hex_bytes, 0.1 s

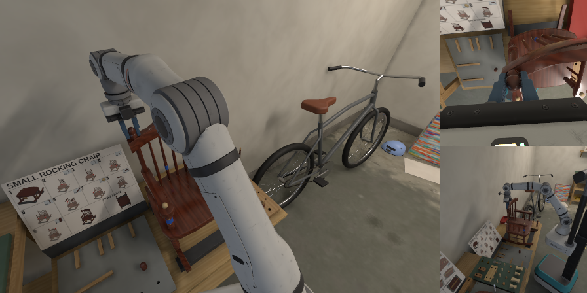R -296 387 536, 0 100 0, 82 0 57, 24. Base. Camera 907, 0 64 77, 100 0 0

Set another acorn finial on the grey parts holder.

7F67C98007D8806801FFF800800800
